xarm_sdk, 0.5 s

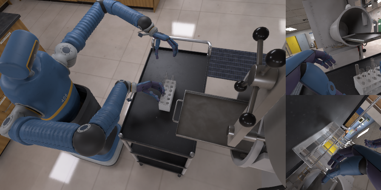R 672 162 89, 92 -37 -11, 36 93 -11, 34, tips 14 16 144, 23 66 143, 6 65 142, -11 67 138. L 647 413 166, 32 -55 -78, -94 -6 -34, 98, tips 15 15 141, 23 -98 142, 6 -98 142, -10 -98 137. Camera 839 -356 1033, -24 46 -85, 95 29 -12
right.set_servo_cartesian([672.0, 161.8, 89.5, -134.7, 81.2, -156.4])
right.set_gripper_position(252)
right.move_thumb(14.5, 16.2, 144.4)
right.move_index(23.2, 65.8, 142.5)
right.move_middle(6.0, 65.4, 141.7)
right.move_ring(-11.0, 67.1, 137.6)
left.set_servo_cartesian([647.3, 413.2, 165.7, -156.4, -32.0, -99.4])
left.set_gripper_position(718)
left.move_thumb(15.2, 15.3, 141.2)
left.move_index(23.0, -97.8, 142.3)
left.move_middle(5.9, -97.9, 142.0)
left.move_ring(-10.4, -98.4, 137.4)

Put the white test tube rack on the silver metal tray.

right.set_servo_cartesian([612.1, 150.0, 102.0, -178.3, 76.4, -201.1])
right.set_gripper_position(250)
right.move_thumb(14.4, 15.9, 144.4)
right.move_index(23.2, 66.5, 141.9)
right.move_middle(5.9, 65.2, 141.7)
right.move_ring(-10.9, 67.1, 137.6)
left.set_servo_cartesian([665.7, 401.7, 128.7, -156.2, -38.9, -97.1])
left.move_thumb(14.9, 15.2, 141.1)
left.move_index(22.9, -97.5, 142.1)
left.move_middle(6.0, -97.2, 142.1)
left.move_ring(-10.5, -98.9, 137.4)
